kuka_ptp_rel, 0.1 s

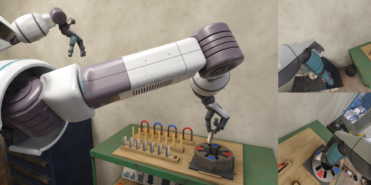R joints -34 117 25 85 82 -64 105, 689 -683 174, 7 21 -98, 11 -97 -20, 2, tips 22 40 153, 25 71 155, 8 55 79. L joints 128 41 -79 88 -101 91 -134, 771 179 592, 0 0 -100, -100 0 0, 119, tips 21 14 152, 30 -130 154, 6 -130 154. Torso joints 528. Base. Camera -310 -597 582, 93 30 -20, 30 -95 -3

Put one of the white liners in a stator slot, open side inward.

R: PTP_REL {A1 -0.12, A2 -0.01, A3 0.01, A4 -0.08, A5 0.01, A6 0.11, A7 -0.03}
R: GRIP(0.2)
